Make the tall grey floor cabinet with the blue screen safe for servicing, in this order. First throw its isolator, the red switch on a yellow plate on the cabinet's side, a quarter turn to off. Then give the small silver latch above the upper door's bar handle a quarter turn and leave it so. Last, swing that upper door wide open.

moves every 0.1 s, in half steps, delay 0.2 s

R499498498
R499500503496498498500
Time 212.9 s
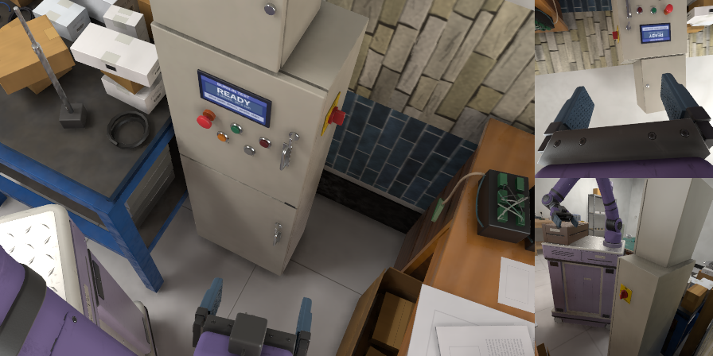C562 R503641286521550584403504522094e431541280

R503502512489494497500
R507506524479488496500
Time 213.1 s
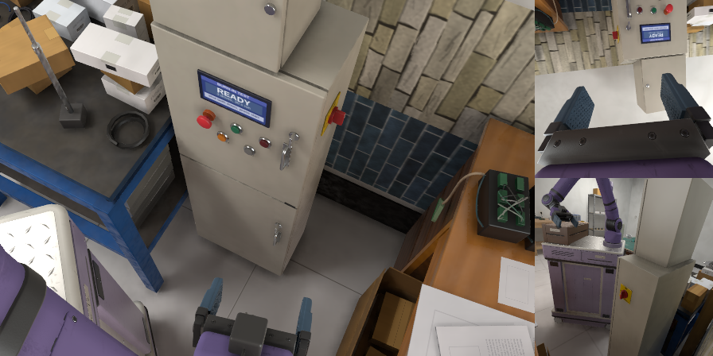C562 R503641286521551583402505521094e431541281

R511510535468480493500
R517512541457474486500
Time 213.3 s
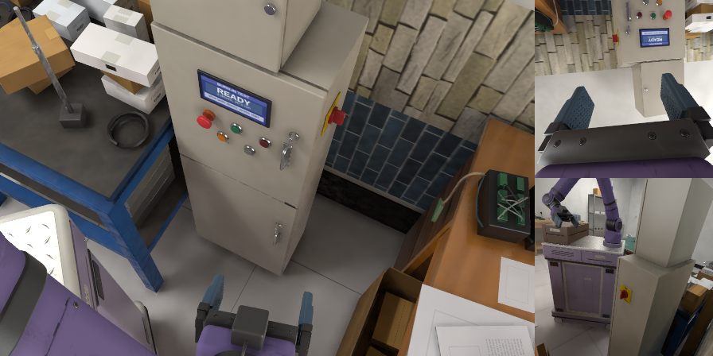C562 R504642289518557580402508517094e430540283

R522516545448472482500
R524518546443468478500
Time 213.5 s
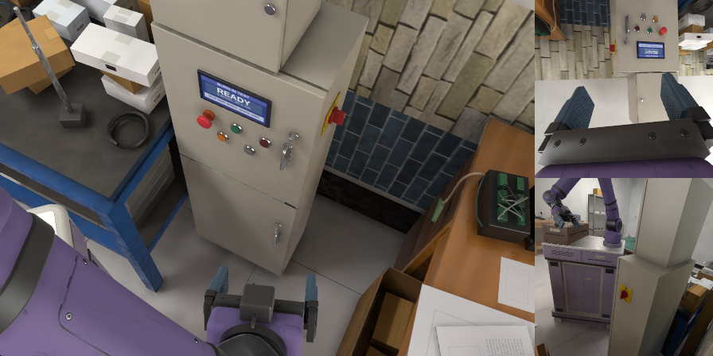C562 R506643293514568572401514505094e429539287

R526518545443466473497
R529518541442466469500
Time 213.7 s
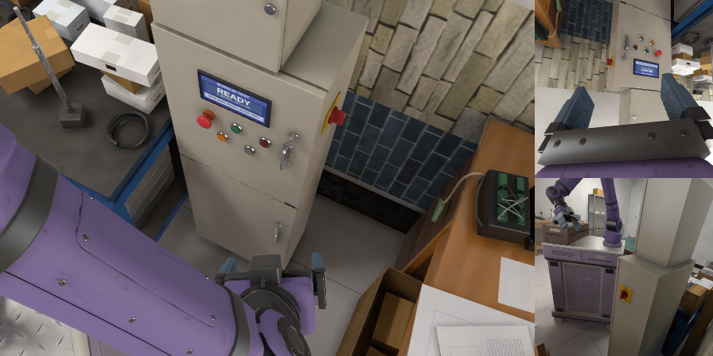C562 R509646298512581557403522490094e427538293

R529520538443466466494
R531518537448464466500
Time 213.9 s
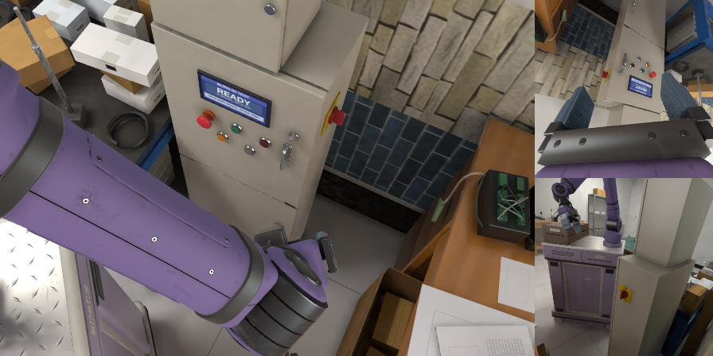C562 R513648303516590541408528472091e426537299

R533518536449462465500
R533518536452460461500
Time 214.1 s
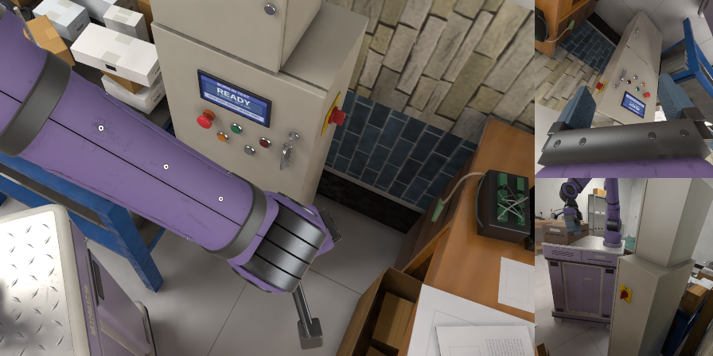C562 R516650307523594525417532454088e425537304

R533518536454458460495
R534518535458458460500
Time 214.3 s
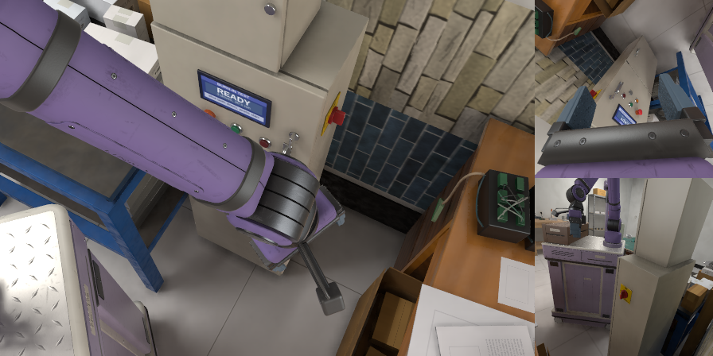C562 R521652313537592509434533432083e425538309

R535518540461454460496
R535518540464450461500
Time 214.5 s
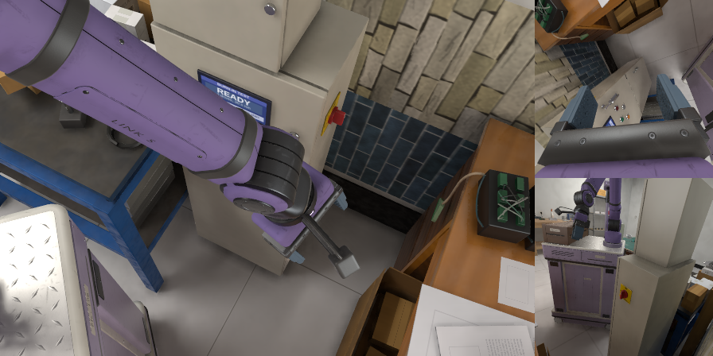C562 R524654316546589503447531421083e425539314

R533520541466450462497
R536522542471446462500e538522510
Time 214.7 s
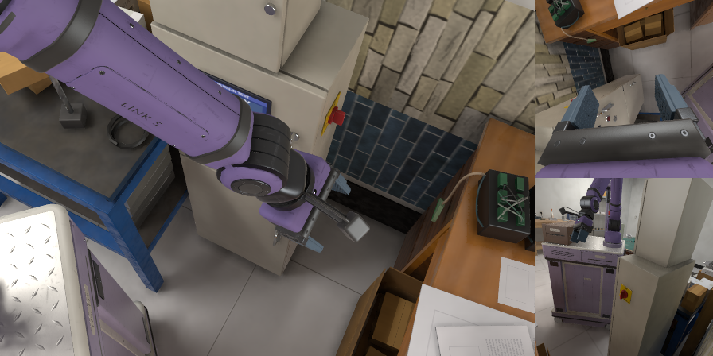C562 R528656321558581501467525409079e427540317

R533524545473444462497e546526499
R532524546475442466500e552528486
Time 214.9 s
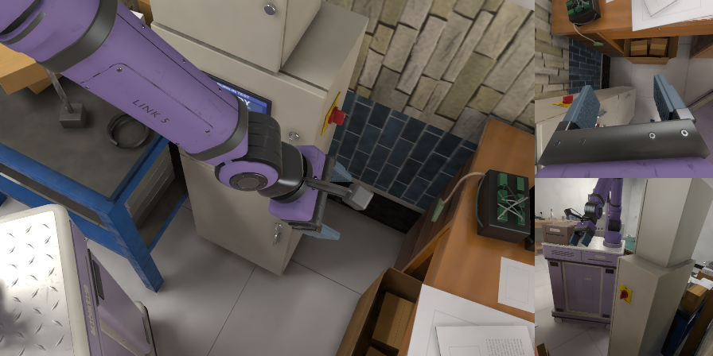C562 R532658326569572505489517402076e431543319

R533524548479438468497e559532478
R531526549484436472500
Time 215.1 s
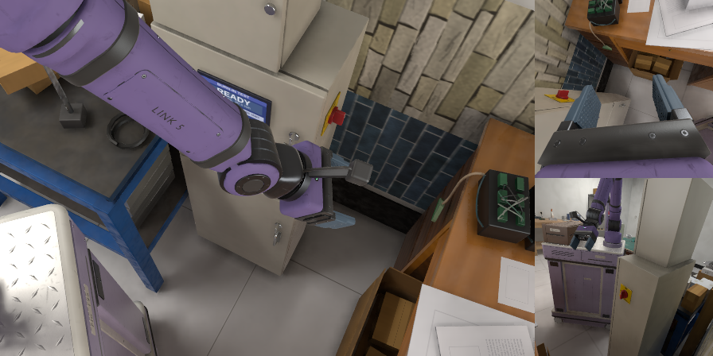C562 R536661332576564514512507401073e437546318

R528530553484434477497
R526530552486432480500
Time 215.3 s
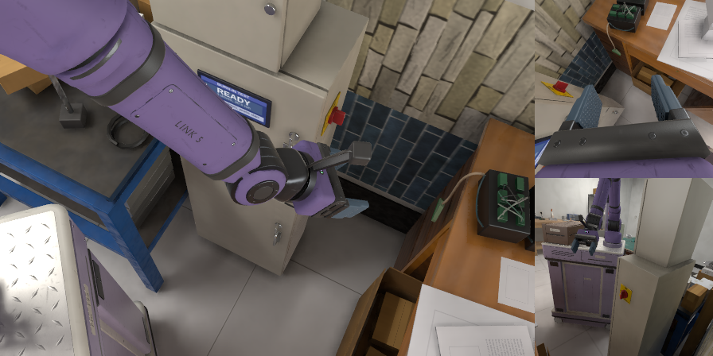C562 R540663338577557528536498407070e443550315

R525530550491430484500
R522530550491430489500
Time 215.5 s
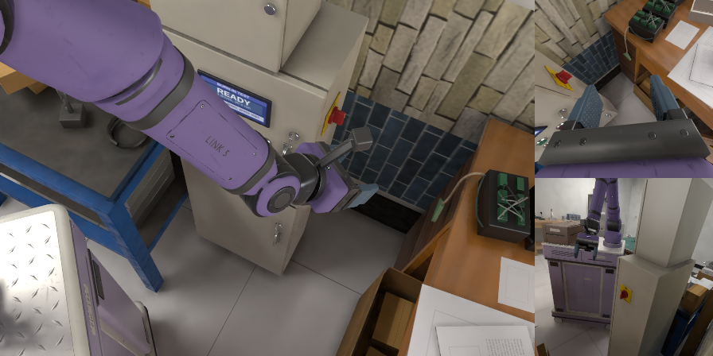C562 R543667345572553544558489419067e450554312

R519530549491430492500
R518530547492430493497e556558488
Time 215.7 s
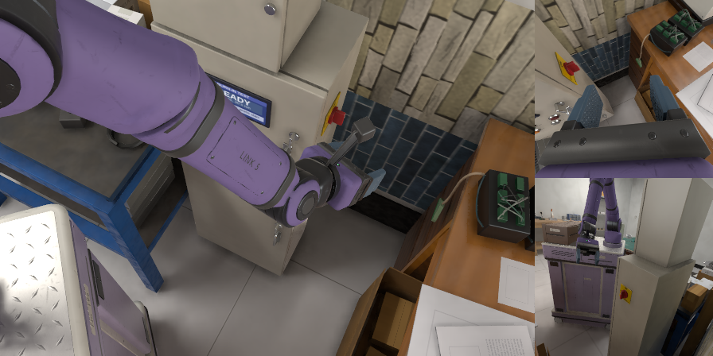C562 R546671353557552563580482442067e457559306

R516532544492430498500e553562523
R511534547489428502500e550566538
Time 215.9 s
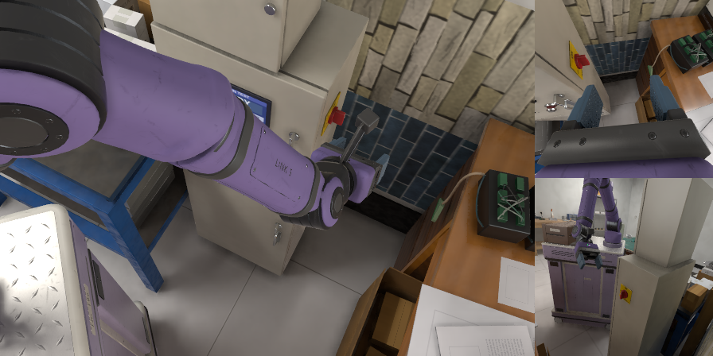C562 R548673357545553572589479460064e463565305

R510534545487430501500
R508534546485428502500
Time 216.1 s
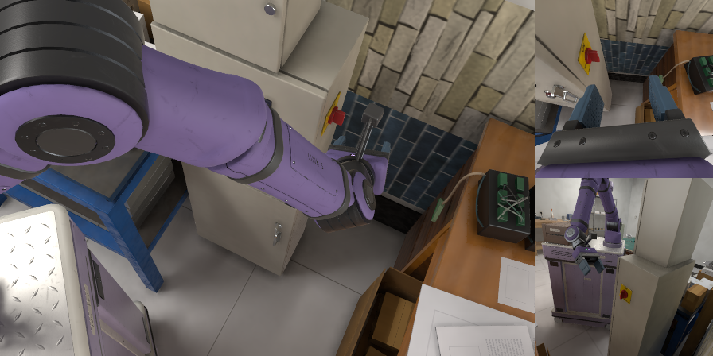C562 R549677362525556579596478486064e468572309

R507532544481430504500
R506532543479432503500
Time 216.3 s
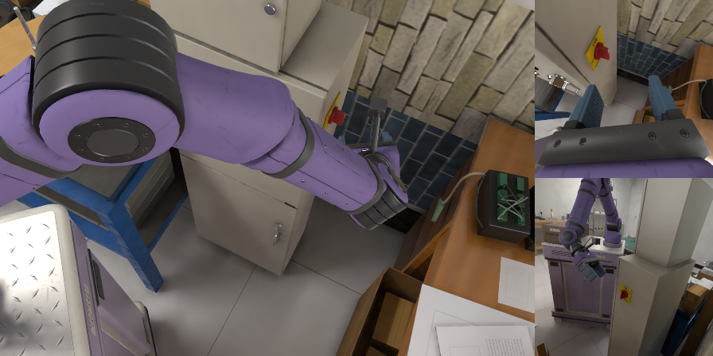C562 R550681367503561579597478513064e473581314

R506532543476432502500
R505532541473434502500
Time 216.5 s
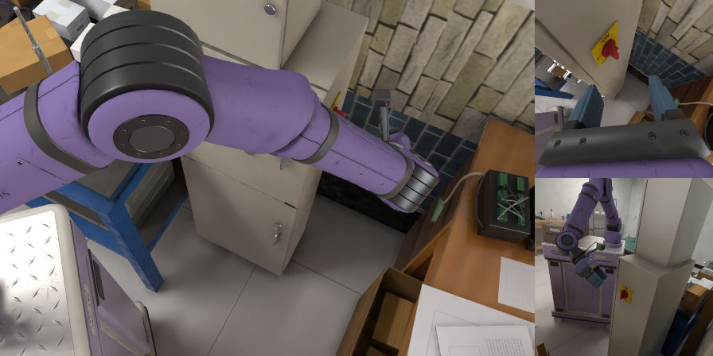C562 R551684372482567572590482539064e477590321

R504530542474438499500
R503526537477446497500
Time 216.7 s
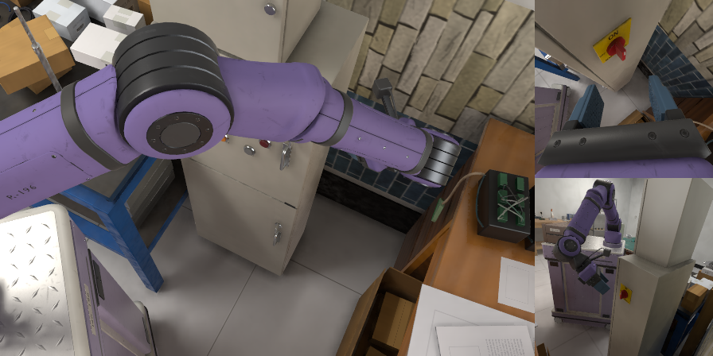C562 R552688377465574558577488562064e480602329

R504522530481456495500
R503516521485466495500
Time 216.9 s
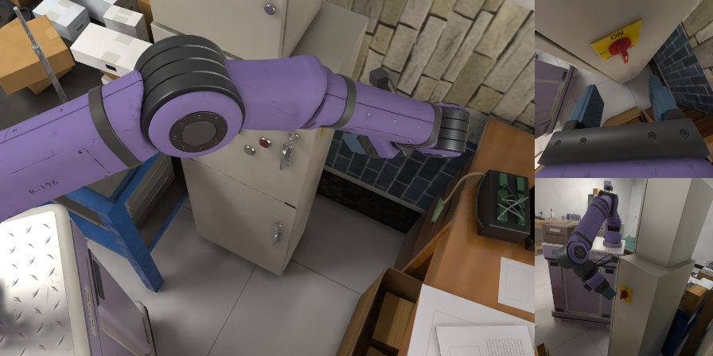C562 R553691381455579542562494578064e482613335

R500510516489476497500
R501504509495486499500
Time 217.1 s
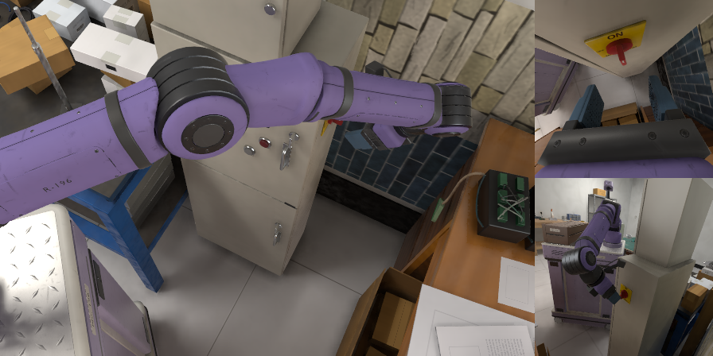C562 R553693384452582531551498586064e482621339

R499500503497494499500
hold
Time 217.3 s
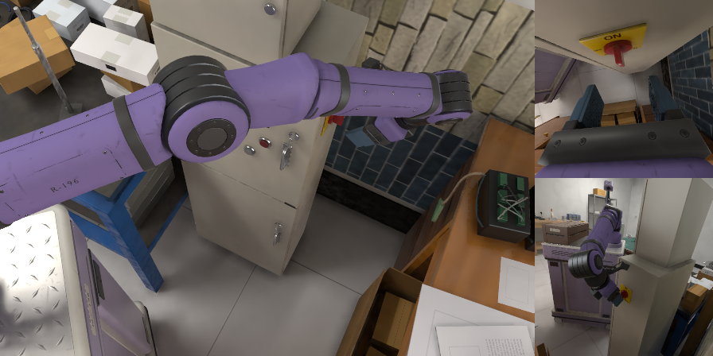C562 R553694385450583526546500589064e482626341

hold
R499498498
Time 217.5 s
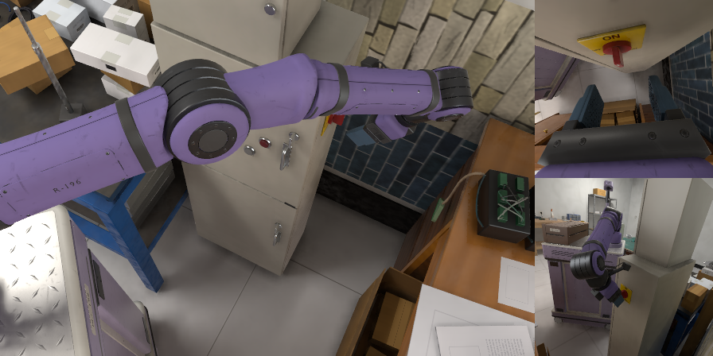C562 R553694385450583525545501589064e482627341

R491498501502500499487
R476500507
R469506511500500500471
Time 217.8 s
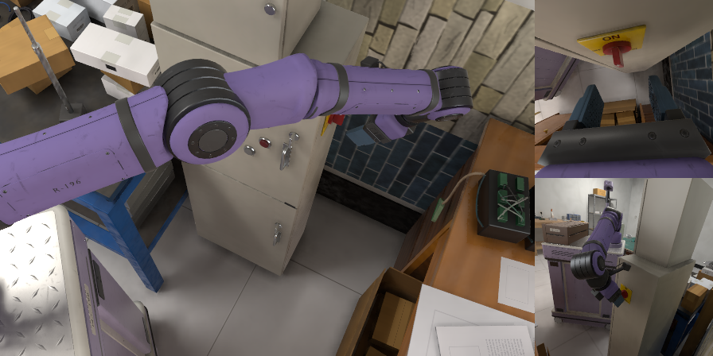C562 R553695385450583525545500589064e482626341

R470518513
R474524511
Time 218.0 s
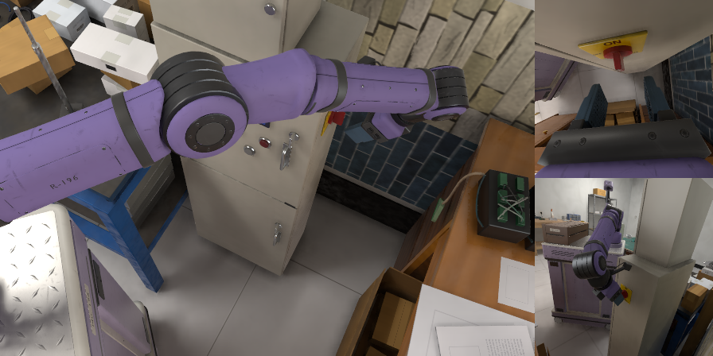C562 R549695387450583525545500589034e480621343

R482518506
R491508501500500500466
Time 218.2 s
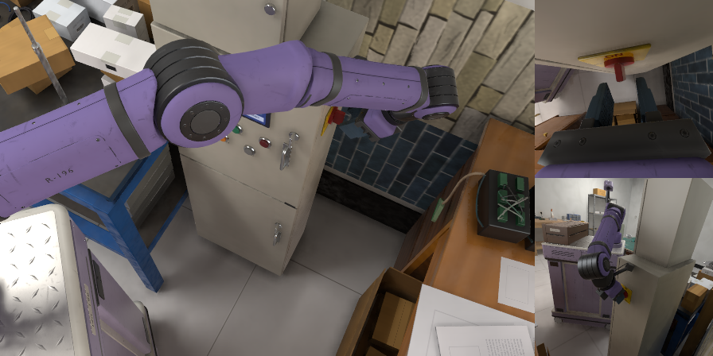C562 R547698388450583525545500589034e479620345

hold
hold
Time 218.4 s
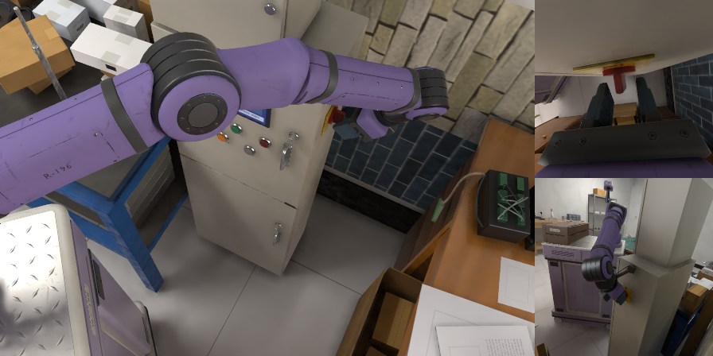C562 R546700389450583525545500589023e479620345

hold
R498498501510500494500
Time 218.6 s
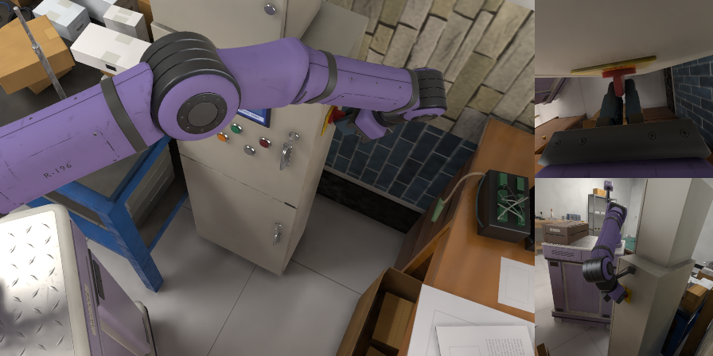C562 R546700389450583525545500589008e479620345

R499498503532500484500
R501496506557500471500
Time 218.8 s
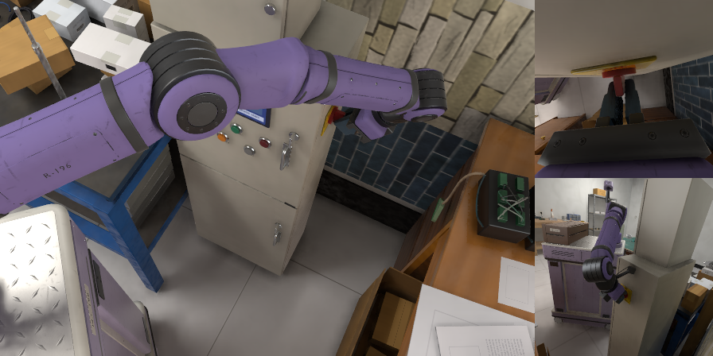C562 R546700389451583526545499589008e479618345

R502496508577500462500
R502494508589500458500
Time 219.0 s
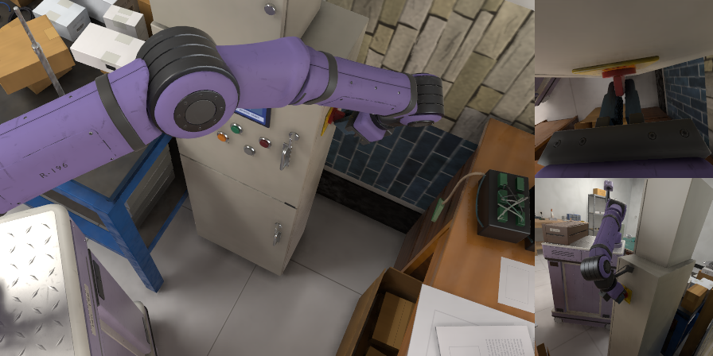C562 R546700390460580545543473586008e479610340

R502492508594500455500
R500490507592500456500
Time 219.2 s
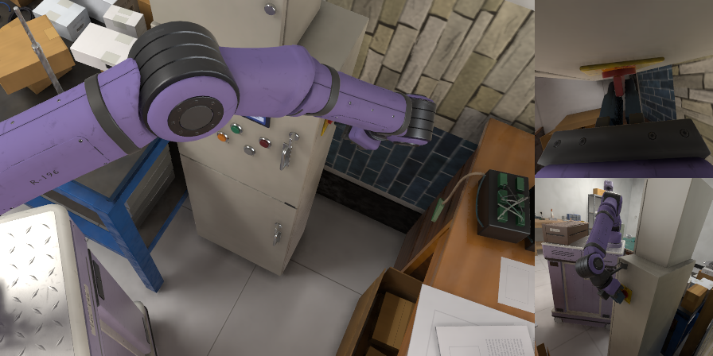C562 R547699391470571563539449577008e481605329

R499490505590498457500
R498490504579498461500
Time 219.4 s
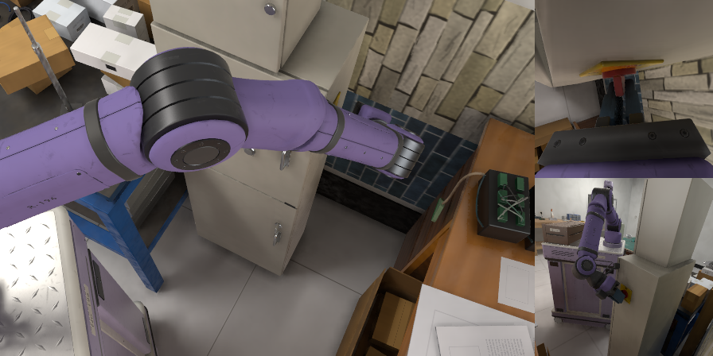C562 R547698392481549585527420553008e485608315

R495492503564500470500
R494496501544500479500
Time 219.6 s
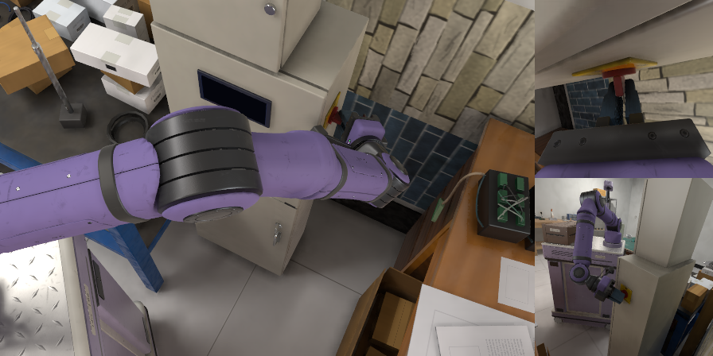C562 R548697392486523596512404525008e489617305

R494500501522500490500
hold
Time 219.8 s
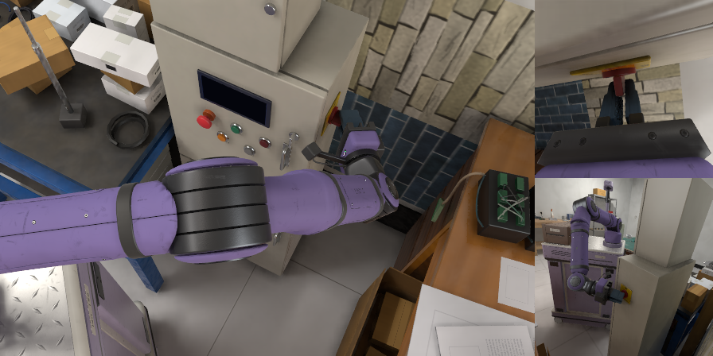C562 R548696392488504599502400505008e491624301

R496502500
hold
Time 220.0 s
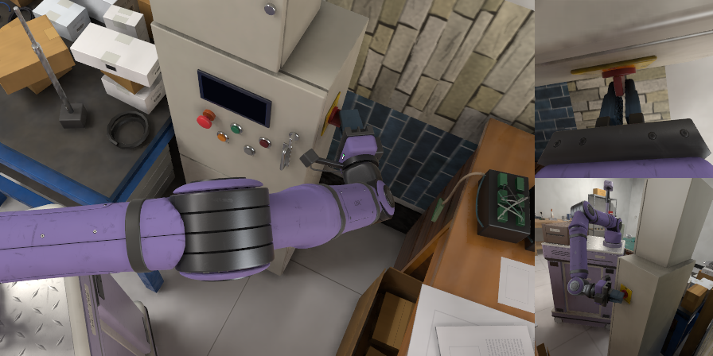C562 R548695392488500599500400499008e491625301

R496502500500500500520
R496502498
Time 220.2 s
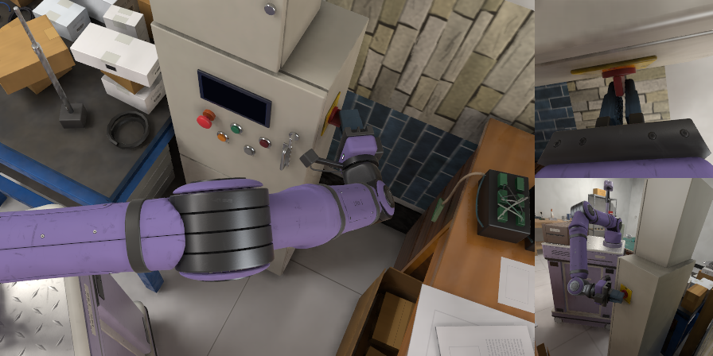C562 R548695392488500599500400499008e491625301

R502500492
R510498481500502500500
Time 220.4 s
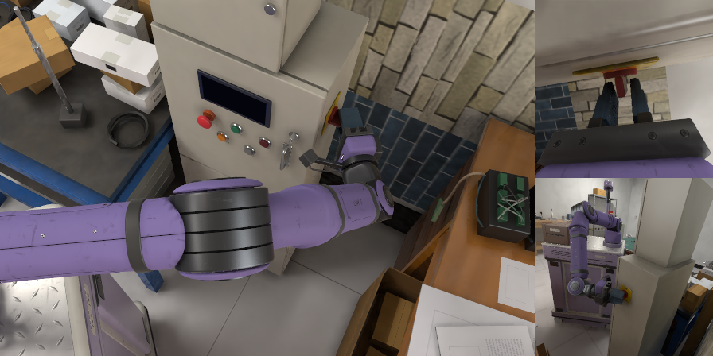C562 R548696393488500599500400500028e491625301

R513496467498506504500
R516496447491510512500
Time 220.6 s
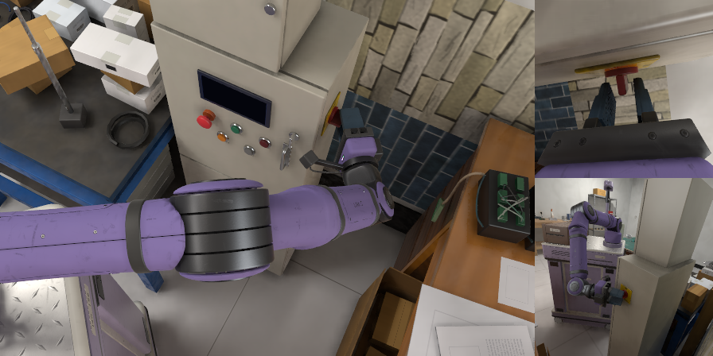C562 R549696391489500599500400500028e491625300

R511494431485514525500e492458458
R496492426478520543504e486434455
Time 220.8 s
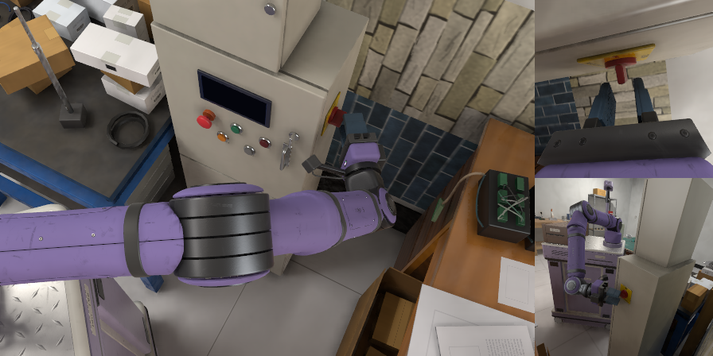C562 R551696384493504600507400504028e491622297

R480490430475526556503e478416466
R469488439475530561500e471408478
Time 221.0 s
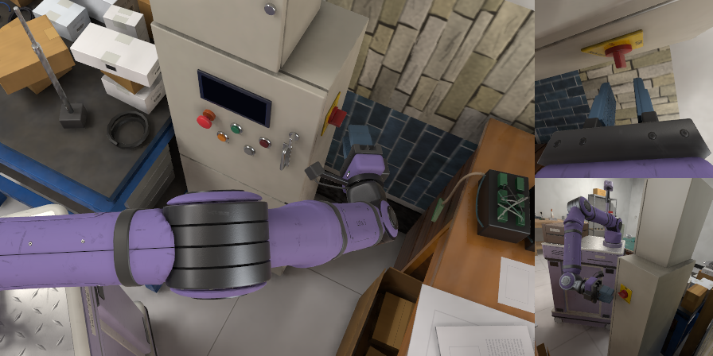C562 R550696378498509600520402510032e489615292

R462488446476532562500e468410484
R455488454481536562500
